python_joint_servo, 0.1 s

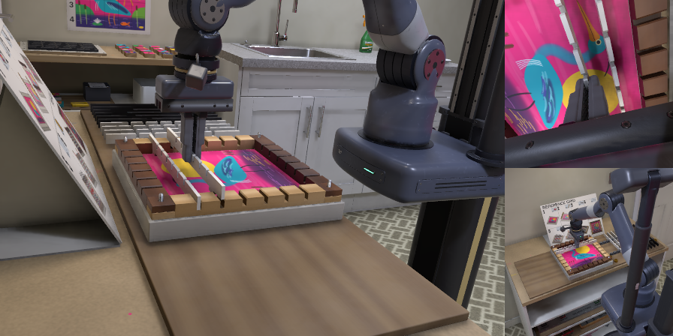R joints -16 46 74 0 60 -78, 557 140 82, 0 0 -100, 100 7 0, 4. Torso joints 534. Base. Camera 740 858 329, -35 -87 -34, -94 34 9
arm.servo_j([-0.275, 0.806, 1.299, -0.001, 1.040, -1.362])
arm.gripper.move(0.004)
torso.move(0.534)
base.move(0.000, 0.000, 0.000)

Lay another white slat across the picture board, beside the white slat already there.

arm.servo_j([-0.276, 0.824, 1.306, -0.001, 1.014, -1.361])
arm.gripper.move(0.000)
